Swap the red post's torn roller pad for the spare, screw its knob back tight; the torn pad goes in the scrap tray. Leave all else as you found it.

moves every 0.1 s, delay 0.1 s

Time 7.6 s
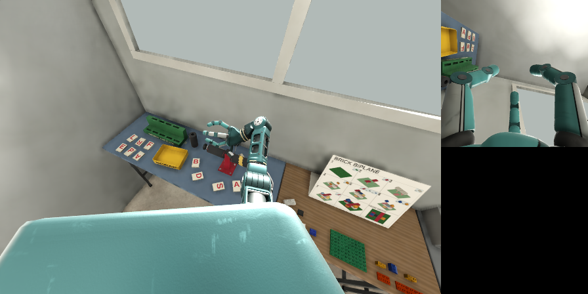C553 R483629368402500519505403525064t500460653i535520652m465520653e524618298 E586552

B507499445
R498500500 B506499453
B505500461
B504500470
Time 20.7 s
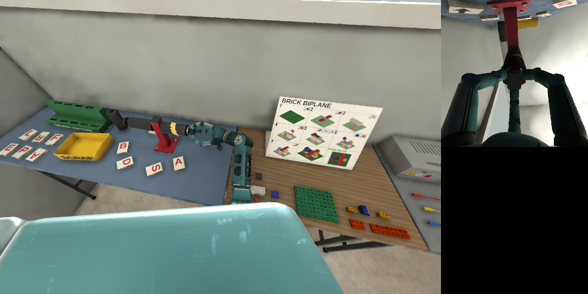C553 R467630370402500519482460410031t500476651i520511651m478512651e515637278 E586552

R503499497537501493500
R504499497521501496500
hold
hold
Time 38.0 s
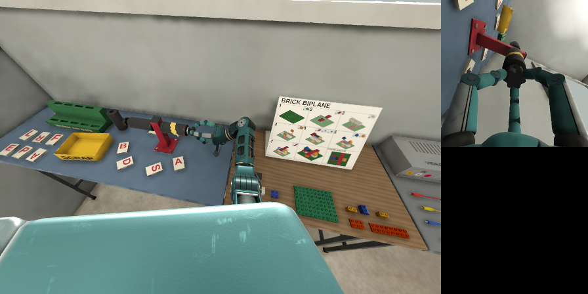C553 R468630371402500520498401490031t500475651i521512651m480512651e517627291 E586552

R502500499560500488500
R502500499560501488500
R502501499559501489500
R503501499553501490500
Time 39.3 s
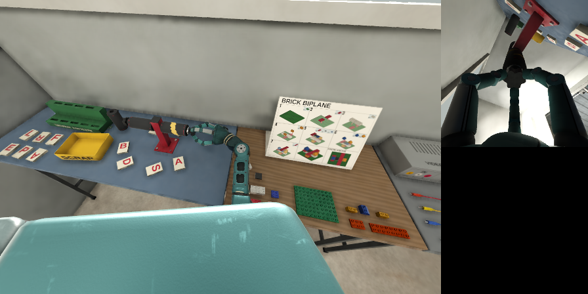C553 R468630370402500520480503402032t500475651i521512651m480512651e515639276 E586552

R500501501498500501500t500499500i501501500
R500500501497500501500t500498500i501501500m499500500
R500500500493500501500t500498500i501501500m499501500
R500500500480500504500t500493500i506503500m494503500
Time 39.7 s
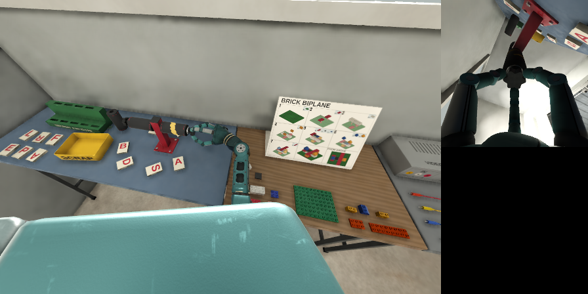C553 R468630371402500520480500402037t500473651i523513652m477513652e514639277 E586552

R500500500466500507500t500494501m493504500
R500499500456500509500
R500499501449500510500
R500499501444500511500t500499500m499500500
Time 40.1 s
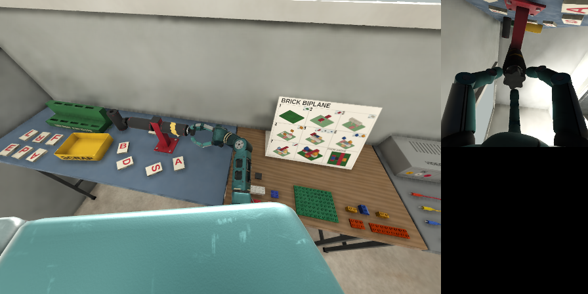C553 R467630370402500520482458411050t500467652i528516652m471517652e515637279 E586552

R500499501443500511500
R500500500443500511500
R500500500443500511500
R500500500443500511500
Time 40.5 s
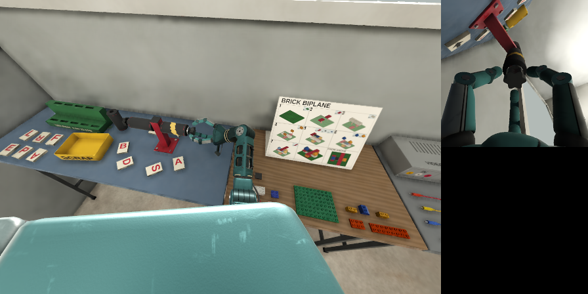C553 R467630370402500520494405469051t500466652i529517652m470517652e516628289 E586552

R500499500444499511500
R501499500452499510500t500504500i497498500m504498500
R501499500470500506500t500510500i492495500m508495500
R500500499486500502500t500511500i491495500m510494500
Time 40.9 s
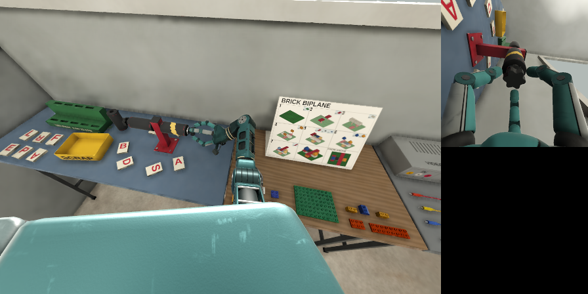C553 R468630371402500520509411544050t500467652i529517652m471517652e518614301 E586552

Rt500506498i492495497m508495497
R499500499510499498500t500516493i480488490m520489490
R500500500531500494500t500522488i472484482m527485483
R501501500548500491500i474485484m525486485
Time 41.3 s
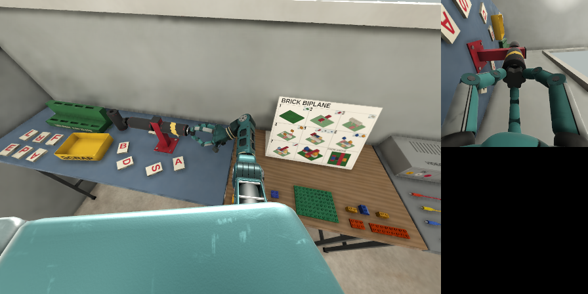C553 R467630370402500520510415551033t500474652i522513651m479512651e518612302 E586552

R502500499556500489500i473484483
R502500499559500488500t500524487i470482480m528484481
R502500499560501488500t500527485i467480476m532482477
R503500499561501488500t500529484i465479474m534480476
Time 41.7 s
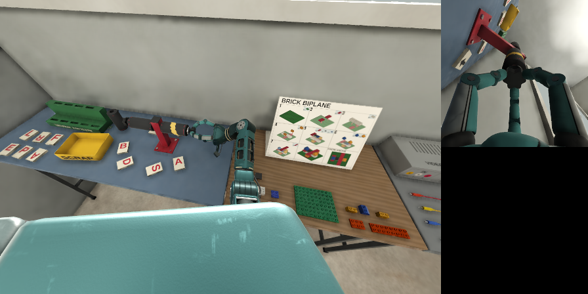C553 R468630370402500519496402480032t500476651i521512651m480512650e517626292 E586552

R503500499561500488500
R503501499559500489500m533481476
R503501499552501490500
R503501499546501491500
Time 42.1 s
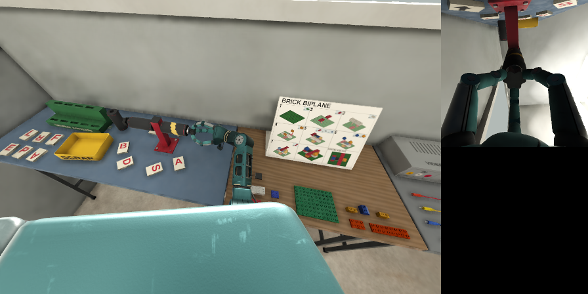C553 R468630370402500519484453413031t500476651i521512651m480512650e515636280 E586552

R504501499536501493500
R504501500520501497500
hold
hold
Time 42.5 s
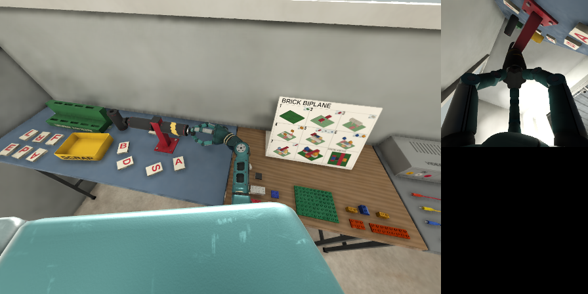C553 R468630370402500520480502402031t500476651i521512651m480512650e515639276 E586552

hold
R503501500498500501500t500517492i479487488m520488489
R502501500t500502499i498499499m502499499
R501501500498500501500t500499500i501500500m499500500
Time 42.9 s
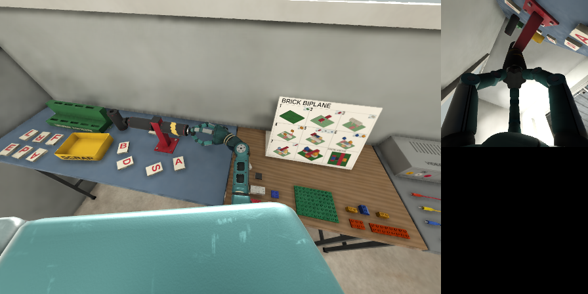C553 R468630370402500520480502402032t500475651i521512651m480512651e515639276 E586552

Rt500499500i501501500m499501500
R501501501497500500500t500498500i501501500m499500500
R501500500493500501500t500498500i501501500m499501500
R500499500479500504500t500494500i505503500m495503500
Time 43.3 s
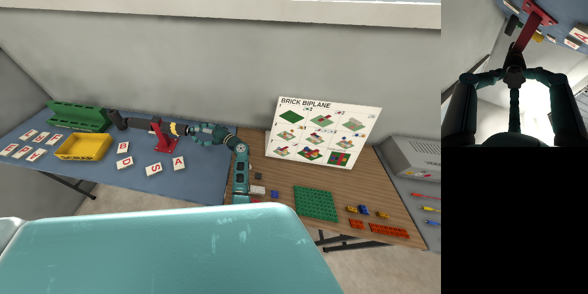C553 R468630370402500520480499402037t500473651i523513651m477513651e515639277 E586552

R500500500464500508500t500495501i505503501m493504501
R500499500452500510500t500495501i505503501m495503501
R500500501444500511500
R500499501440500512500
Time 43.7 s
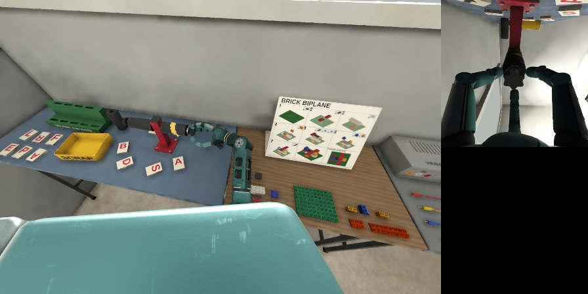C553 R468630370402499520484446417049t500467652i528516652m471517652e515637279 E586552

R501499501440500512500
R501499501441500511500
R500500500441500511500
R500500500443499511500
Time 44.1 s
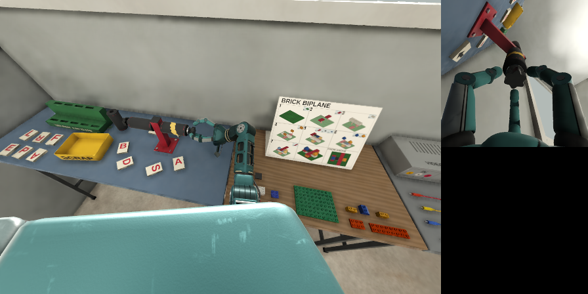C553 R468630371402500521497401487051t500466652i529517652m471517652e517627290 E586552

R500500500448499510500t500502500i498499500m502499500
R500499500465499507500t500508500i493496500m507496500
R500500499482500504500t500504500i498499500m502499500
R500500499494500501500t500509497i488493496m512493496
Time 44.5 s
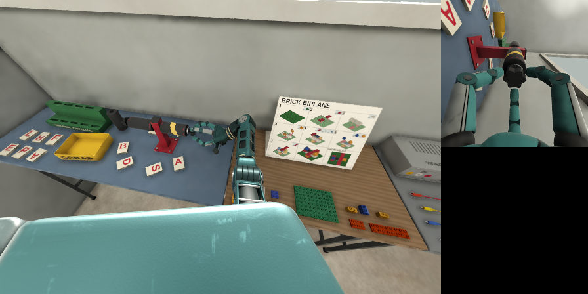C553 R468630370402500520510412547043t500471652i526515652m474515652e518614301 E586552

R500499499502500499500t500501500i499499500m501499500
R500500500523500495500t500503501i497498501m503498501
R500500500545500491500t500506498i491495497m508495497
R500500499557500489500t500520491i475486486m524486486
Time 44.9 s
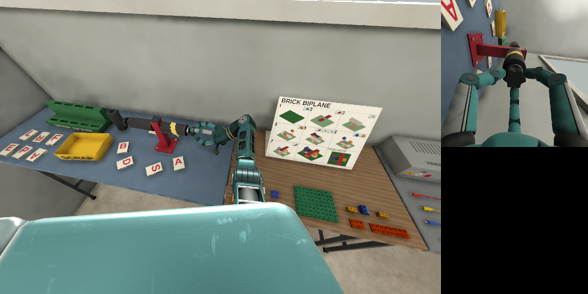C553 R468630370402500520506405531037t500473653i524514653m478513652e518616300 E586552

R501500499559500488500t500528484i464479474m534481476
R501500499558500488500t500530482i463478471m535480473
R502500499558500488500t500529483i463479472
R503500499559500489500
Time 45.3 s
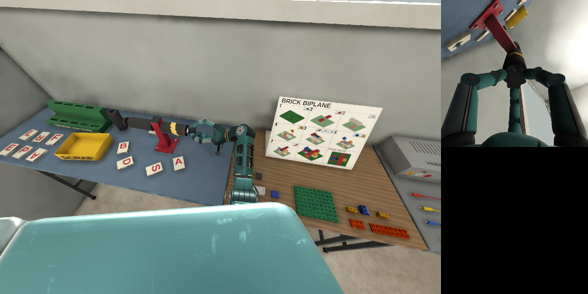C553 R468630370402500520490414451032t500476651i522512651m480512651e516629288 E586552

R503501498558500489500m534480475
R503501499552501490500
R503501499545501492500
R504501499537501493500
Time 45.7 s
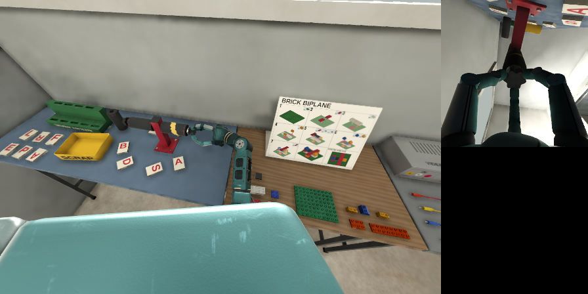C553 R468630370402500519481476405032t500476651i522512651m480512651e515637279 E586552

R504501500522501496500
hold
hold
R502501500498500501500t500526486i466480476m532482478
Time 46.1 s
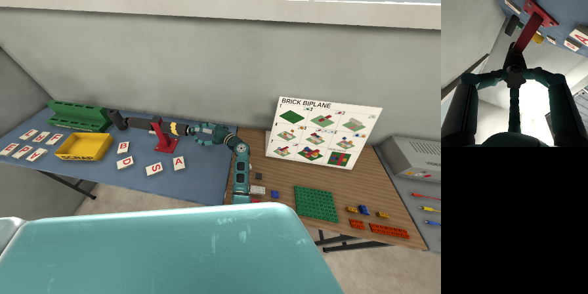C553 R468630370402500520480503402032t500476651i522512651m480512651e515639277 E586552

R501501500t500512495i483490492m516491493
R501501500498500501500t500499500i500500501m500500501
R501501500498500501500t500499500i501500500m499500500
R501501500497500501500t500499500i501501500m499501500
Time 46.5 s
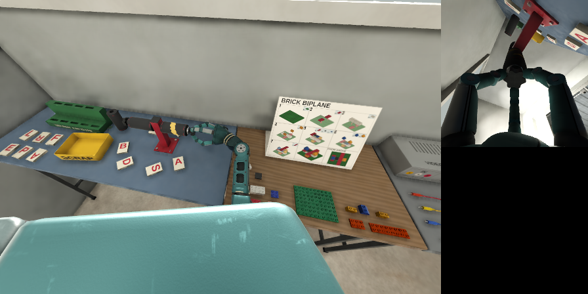C553 R468630370402500520480501402036t500474651i523513652m478513652e514639277 E586552

R500500500493500501500t500499500i501501499m499500499
R500500500480499504500t500497499i503502499m498501499
R500500500466499507500t500493500i505503500m494503500
R500500500455500509500t500493501m493504501
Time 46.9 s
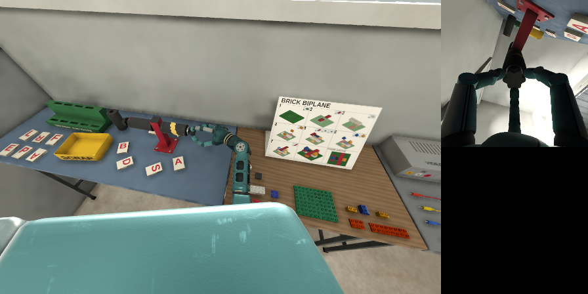C553 R468630370402500519482474405042t500470651i526515651m476514651e515638278 E586552

R500499501448501510500t500496501i504502501m495503501
R500499501445501511500
R501499501443500511500
R501500501443500511500
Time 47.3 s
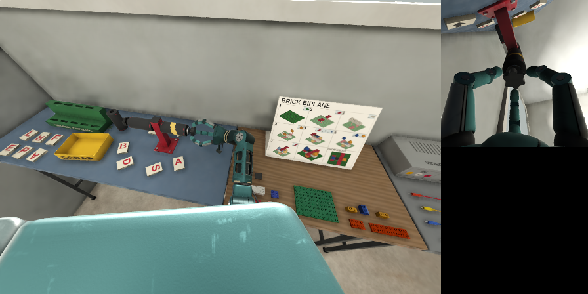C553 R468630370402500520488419442051t500466652i529517652m471517652e516634283 E586552

R500499501443500511500
R500499500443500511500
R500499499444499511500
R500500499453499510500t500504500i496498500m504498500
